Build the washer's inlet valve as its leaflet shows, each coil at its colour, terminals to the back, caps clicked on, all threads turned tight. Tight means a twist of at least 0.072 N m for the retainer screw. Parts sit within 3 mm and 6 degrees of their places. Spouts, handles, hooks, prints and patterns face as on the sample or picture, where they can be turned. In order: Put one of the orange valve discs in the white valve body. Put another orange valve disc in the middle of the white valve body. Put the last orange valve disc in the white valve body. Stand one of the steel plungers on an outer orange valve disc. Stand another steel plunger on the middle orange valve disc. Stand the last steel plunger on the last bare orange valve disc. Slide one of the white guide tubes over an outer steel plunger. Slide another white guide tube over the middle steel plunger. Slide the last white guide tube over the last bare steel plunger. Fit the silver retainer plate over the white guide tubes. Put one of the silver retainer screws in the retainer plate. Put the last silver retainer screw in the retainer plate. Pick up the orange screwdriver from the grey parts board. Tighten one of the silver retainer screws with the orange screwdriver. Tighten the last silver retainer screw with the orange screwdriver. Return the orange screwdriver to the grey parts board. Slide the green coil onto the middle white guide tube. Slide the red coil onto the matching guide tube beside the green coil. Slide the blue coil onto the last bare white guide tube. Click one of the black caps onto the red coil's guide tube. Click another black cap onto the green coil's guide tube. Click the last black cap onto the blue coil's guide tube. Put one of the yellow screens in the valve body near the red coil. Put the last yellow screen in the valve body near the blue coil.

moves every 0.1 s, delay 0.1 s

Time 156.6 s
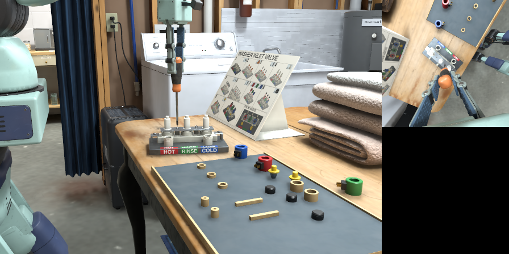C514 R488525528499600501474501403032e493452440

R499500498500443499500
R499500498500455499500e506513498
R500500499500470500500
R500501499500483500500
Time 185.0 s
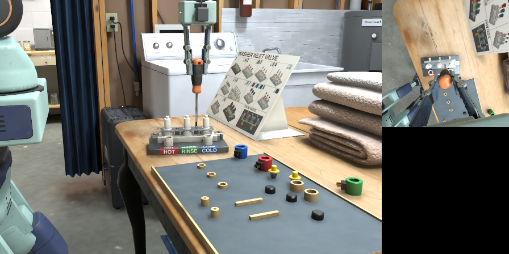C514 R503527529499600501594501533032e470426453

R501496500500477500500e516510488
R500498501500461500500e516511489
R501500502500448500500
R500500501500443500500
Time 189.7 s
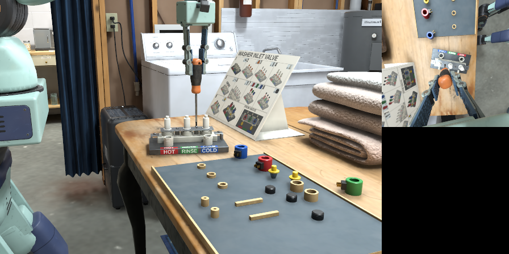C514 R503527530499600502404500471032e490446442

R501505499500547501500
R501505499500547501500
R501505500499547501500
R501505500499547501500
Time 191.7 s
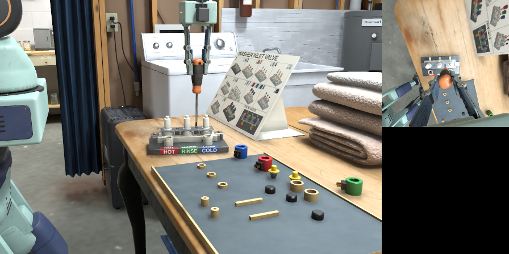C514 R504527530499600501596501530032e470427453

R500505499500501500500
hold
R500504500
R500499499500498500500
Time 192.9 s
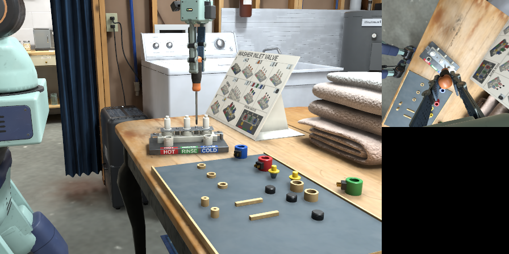C514 R503525530499600501522499598032e478432448

R500501501500441500500
R499500500500441500500
R498500499501441499500
R498500499501442499500
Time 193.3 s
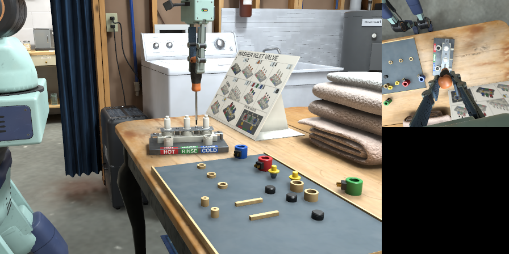C514 R503525530499600501438498579032e483438445

R500500500500442500500
R501500500500442500500
R500501500500441500500
R498500499500442499500
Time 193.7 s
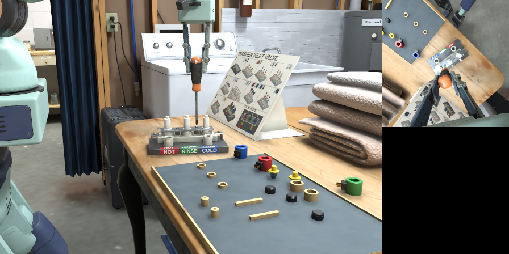C514 R503525530499600502400499503032e488444443

R498500500500441499500
R500500500500442500500
R501501499500442500500
R501501499500441500500
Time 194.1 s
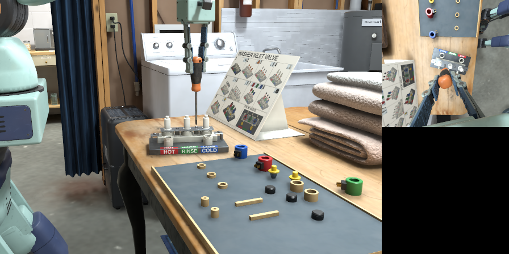C514 R503525530499600501434500425032e491449441

R499500499500441499500
R499499500500441499500
R501500500500446500500
R501500499500459500500
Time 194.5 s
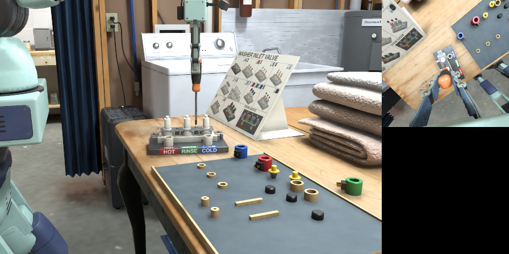C514 R503525529499600501514501401032e494455441

R501500500500472500500e504509499
R499500500500485499500
R500500500500494500500
R500500500500498500500
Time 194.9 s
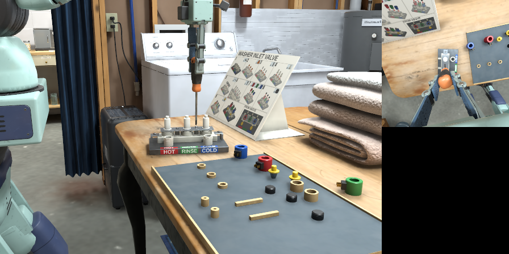C514 R503525529499600501541502409032e495457441

R500500500500499500500
hold
hold
hold
R500502501
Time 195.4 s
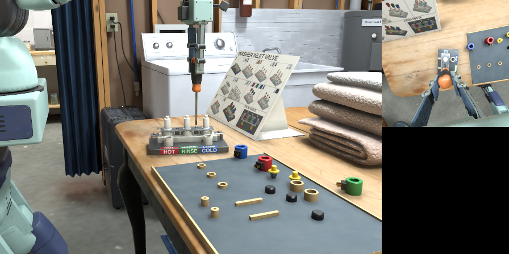C514 R503526529499600501542502409032e495457441

R500504501
R500506500
R499506500500503500500
R499507501500513500500
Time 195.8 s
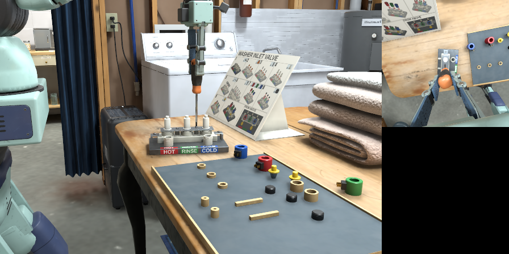C514 R503527529500600501538501407032e495457441

R500506501500525501500
R500506499501537501500
R500505499501544501500
R500505501500547501500
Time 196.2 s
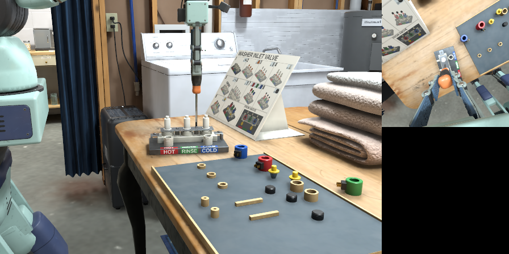C514 R503527529499600502491502400032e494454441

R500505501500547501500
R500505500500548501500
R501505500500547501500
R501505500500547501500
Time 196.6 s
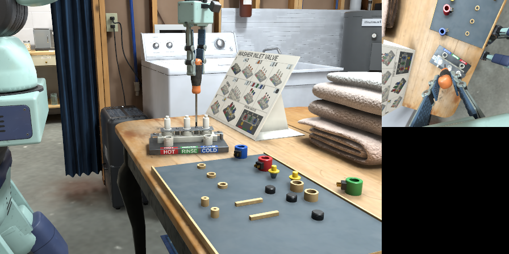C514 R503527529499600502429500430032e491449442

R499505500500547500500
R499505501499547500500
R499505501499548500500
R501505500500548501500
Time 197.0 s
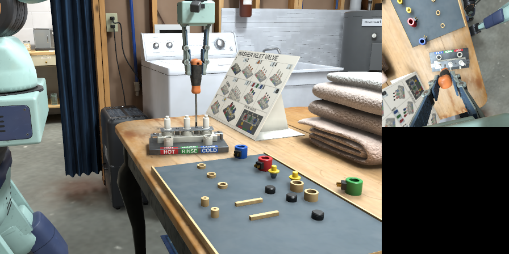C514 R503527530499600501400499492032e488443443

R501505500500547501500
R501505501499548501500
R499505501499548500500
R499505499500548500500
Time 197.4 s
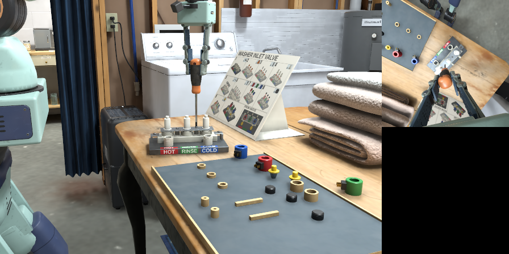C514 R503527530499600501419499558032e484438446

R501505499500548501500
R500505500500548501500
R500505501499548501500
R500505499500547501500
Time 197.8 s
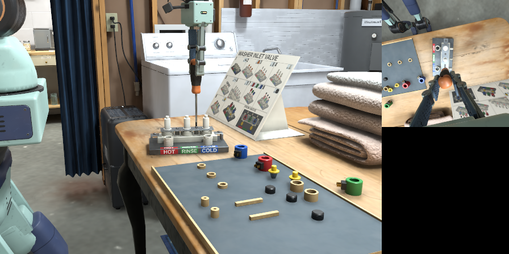C514 R503527530499600501476499597032e479434448

R501505499500547501500
R500505499500548501500
R500505501499548501500
R501505501499547501500
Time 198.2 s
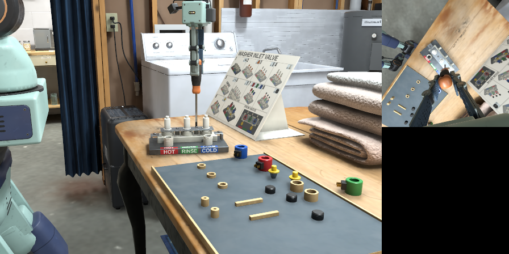C514 R504527530499600501545499589032e475430450

R501505499500547501500
R499505499500546500500
R499505499500540500500
R499505499500532500500
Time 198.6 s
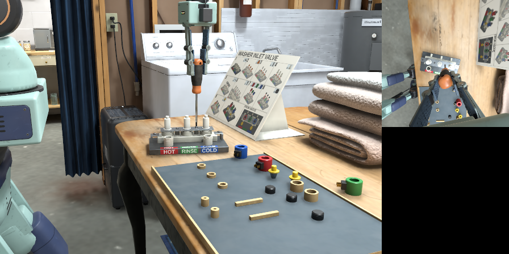C514 R504527530499600502590500544032e470427453

R499505500500518500500
R500505500500507500500
R500505500
hold
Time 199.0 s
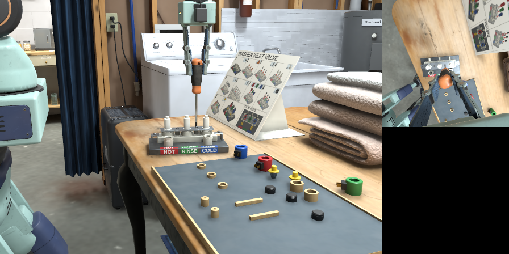C514 R503527530499600502596500528032e469426454

hold
R500501500500499500500
R500497500500496500500e505503496
R500495500500488500500e510506493
R500496499500478500500e514508491
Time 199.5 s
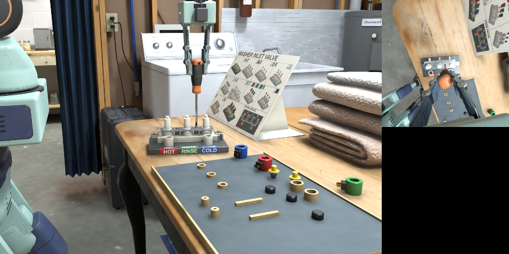C514 R503527530499600502594500533032e471427452

R500498501500463500500e518512490
R501500501500449500500
R501500501500444500500
R498500501500442499500
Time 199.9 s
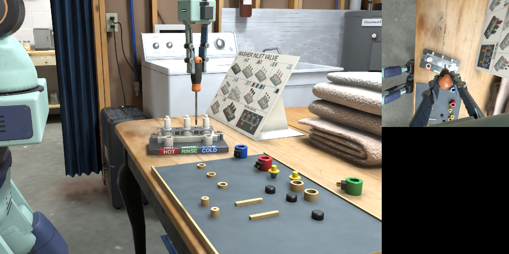C514 R504526530499600501558500582032e478432448

R499500501500441499500
R498500500500440499500
R500500500500441500500
R499500500500441500500
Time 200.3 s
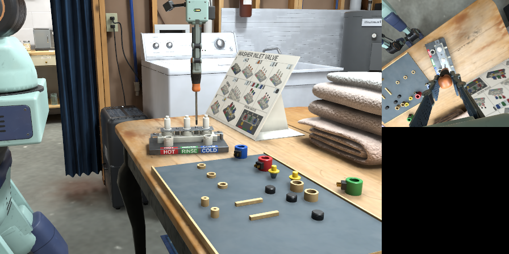C514 R503526530499600501473499596032e483437446

R500501500500442500500e513516493
R499501500500442500500
R500500499501441500500e508510495
R499500499501441499500
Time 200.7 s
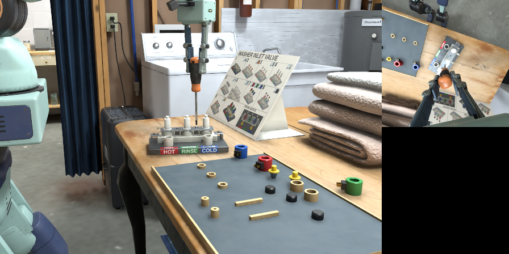C514 R503526530499600501409498542032e487443443

R498500500500442499500
R499500499500442499500
R501500499500441500500
R501500499500441500500
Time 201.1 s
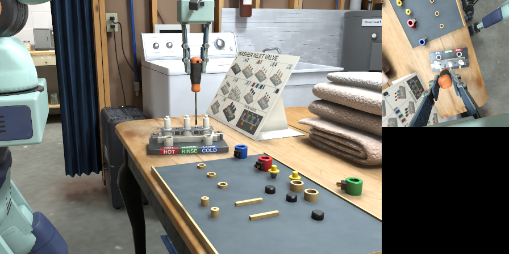C514 R503526530499600502410500456032e491448441

R501500500500442500500e509517499
R500500500500442499500
R500500500500441499500
R500500499500443499500
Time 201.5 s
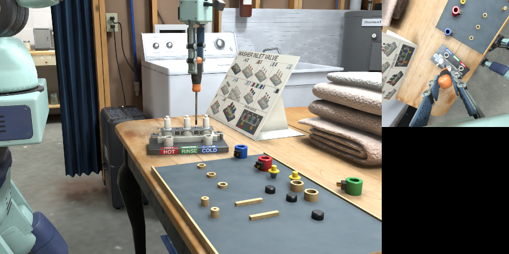C514 R503526529499600502487501401032e494454441

R501500500500454500500
R500500500500468500500
R500500500500481500500e503507501
R501500500500492500500
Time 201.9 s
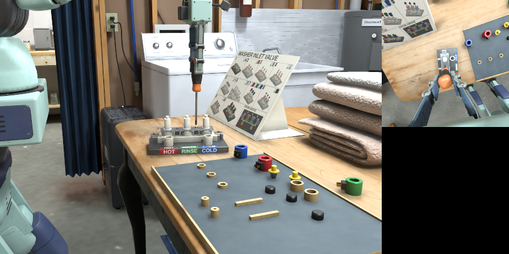C514 R503526529499600502537502407032e496458440

R500500500500497500500
hold
hold
hold
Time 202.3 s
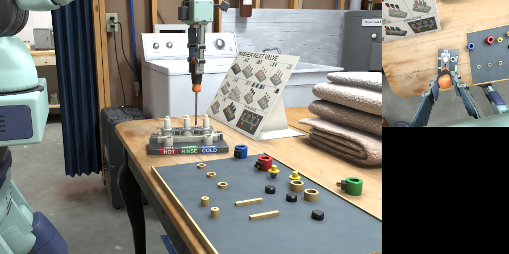C514 R503526529499600501541502409032e496458441

hold
R500501500
R500504500
R500506500
R500506500500501500500
R499506500500509500500
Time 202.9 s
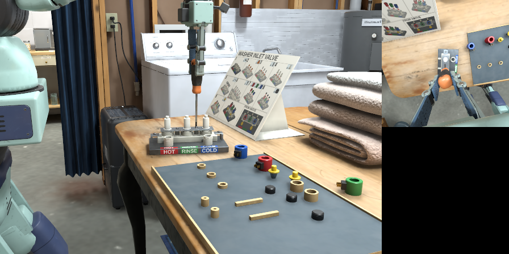C514 R503527529499600501540502409032e496459441

R500506500500521501500
R500505500500533501500
R500505500500542501500
R500505500500546501500
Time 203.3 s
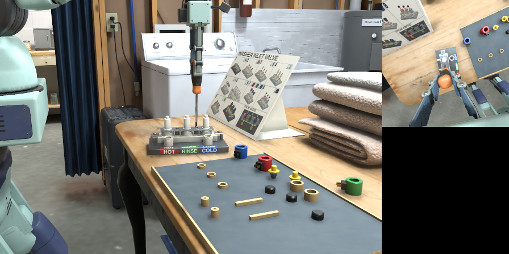C514 R503527529499600502506502400032e495456440

R500505500500548501500
R500505501499547501500
R498505501499548500500
R499505501499547500500
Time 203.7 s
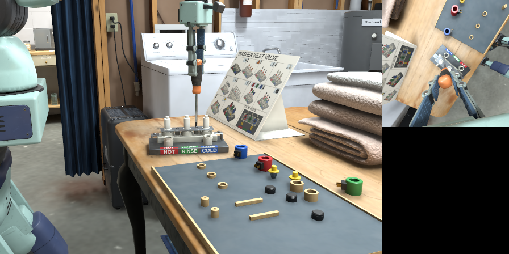C514 R503527529499600501439500421032e492450441

R500505500500547501500
R500505500500547501500
R500505499500546501500
R501505501499547501500
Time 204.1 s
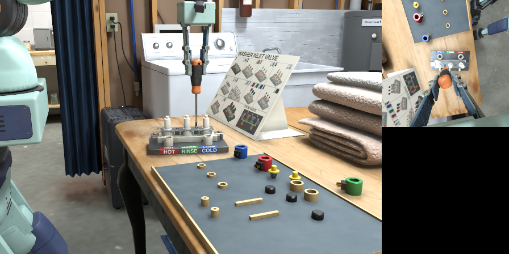C514 R503527530499600502402500478032e489445442

R500505501499548501500
R499505501499548500500
R499505499500548500500
R501505499500547501500
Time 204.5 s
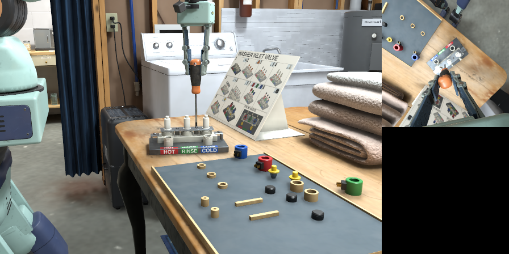C514 R503527530500600502411499546032e485439444

R500505499500547501500
R500505500499546501500
R500505500499547501500
R500505501499547501500
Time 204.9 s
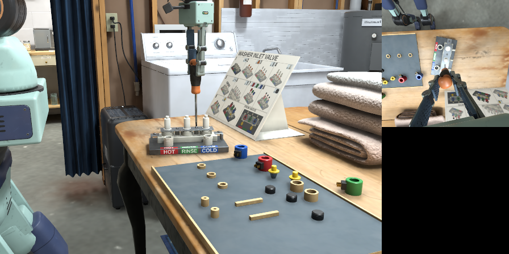C514 R503527530499600502462498592032e481435446

R501505501499548501500
R500505499500547501500
R501505499500546501500
R501505499500547501500
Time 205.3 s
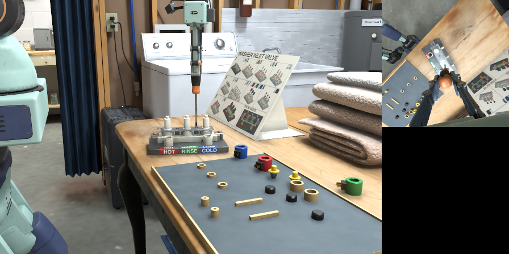C514 R503527530499600502531498595032e476431449

R501505500499547501500
R499505500499547500500
R499505500499542500500
R501505499500534501500
